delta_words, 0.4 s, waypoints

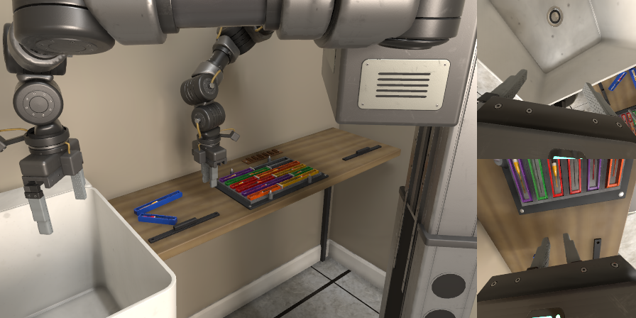R -99 542 1064, -4 100 6, 66 7 -75, 27. L -329 372 624, 0 100 0, 13 0 99, 110. Base. Camera 597, -1 41 91, 100 2 0

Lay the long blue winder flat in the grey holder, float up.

R left 119 down 5 near 8 tipnear 3 ccw 3 tipright 2 open 4 L right 0 B500500500
